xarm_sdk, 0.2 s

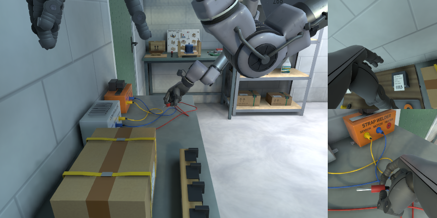R 236 -490 62, 49 29 -82, 17 -96 -24, 1, tips 13 34 108, 22 56 109, 5 45 62, -12 43 55, -28 40 51. L 603 156 474, 0 0 -100, -100 0 0, 96, tips 15 12 123, 26 -105 124, 5 -106 125, -16 -106 122, -40 -102 103. Base. Camera 640 465 498, -34 -85 -40, -93 38 -2
right.set_servo_cartesian([236.0, -490.3, 62.0, -163.9, -31.1, 1.7])
right.set_gripper_position(9)
right.move_thumb(12.7, 34.3, 108.3)
right.move_index(21.7, 55.9, 109.1)
right.move_middle(5.0, 44.9, 62.5)
right.move_ring(-11.8, 43.2, 55.4)
right.move_little(-27.7, 39.8, 50.7)
left.set_servo_cartesian([602.8, 155.8, 473.6, 180.0, 0.0, -90.0])
left.set_gripper_position(850)
left.move_thumb(15.0, 12.0, 123.1)
left.move_index(25.9, -105.4, 124.4)
left.move_middle(5.0, -106.2, 125.3)
left.move_ring(-16.1, -106.4, 121.7)
left.move_little(-39.7, -102.0, 103.2)
base.move(0.0, 0.0, 0.0)

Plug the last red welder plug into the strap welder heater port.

right.set_servo_cartesian([236.2, -540.8, 63.0, -162.8, -29.8, -8.4])
right.set_gripper_position(0)
right.move_thumb(18.5, 53.6, 97.4)
right.move_index(20.7, 38.9, 98.1)
right.move_middle(5.0, 44.4, 62.8)
right.move_ring(-11.6, 42.6, 55.7)
right.move_little(-27.5, 40.2, 50.9)
left.set_servo_cartesian([603.0, 155.6, 473.7, 180.0, 0.0, -90.0])
